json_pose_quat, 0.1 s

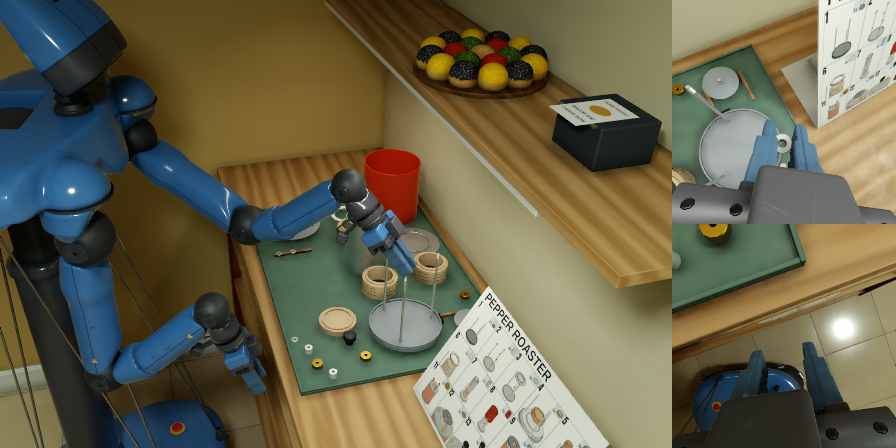R 399 -238 21, 38 0 -92, 7 -100 4, 38. L 730 -128 254, 58 -26 -77, -41 -91 0, 17. Base. Camera 528 -1327 1156, 3 84 -55, 100 -3 1
{"right": {"position": [0.399, -0.238, 0.021], "rotation": [0.010, 0.980, 0.040, 0.195], "gripper": 0.038}, "left": {"position": [0.730, -0.128, 0.254], "rotation": [0.071, 0.920, -0.196, 0.333], "gripper": 0.017}, "base": [0.000, 0.000, 0.000]}

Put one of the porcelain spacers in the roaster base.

{"left": {"position": [0.730, -0.127, 0.250], "rotation": [0.074, 0.917, -0.199, 0.337], "gripper": 0.012}}
